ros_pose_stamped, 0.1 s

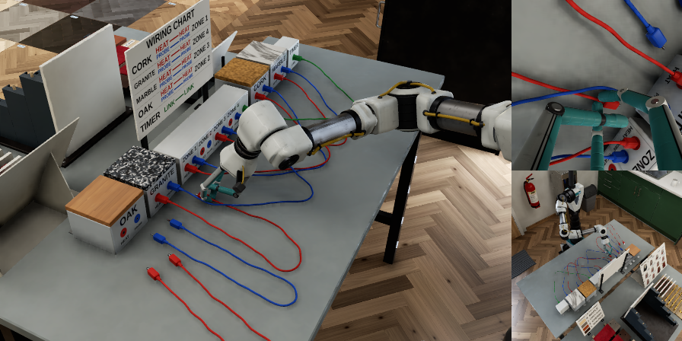R 713 -203 15, 45 -6 -89, 88 -11 45, 24, tips 0 37 173, 7 5 199, -7 5 199. Base. Camera 246 740 936, 28 -73 -62, -93 -36 0
pose: {position: {x: 0.7133, y: -0.2035, z: 0.0145}, orientation: {x: 0.729, y: 0.644, z: 0.153, w: 0.176}}
gripper: {position: 0.0236}
thumb: {thumb_x: 0.0000, thumb_y: 0.0371, thumb_z: 0.1730}
index: {index_x: 0.0065, index_y: 0.0052, index_z: 0.1994}
middle: {middle_x: -0.0074, middle_y: 0.0053, middle_z: 0.1994}
base: {forward: 0.0000, left: 0.0000, turn_left: 0.000}

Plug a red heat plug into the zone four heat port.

pose: {position: {x: 0.7131, y: -0.2193, z: 0.0487}, orientation: {x: 0.727, y: 0.645, z: 0.153, w: 0.176}}
gripper: {position: 0.0249}
thumb: {thumb_x: 0.0000, thumb_y: 0.0373, thumb_z: 0.1722}
index: {index_x: -0.0096, index_y: 0.0030, index_z: 0.1936}
middle: {middle_x: 0.0081, middle_y: 0.0057, middle_z: 0.1944}
base: {forward: 0.0001, left: 0.0000, turn_left: 0.000}
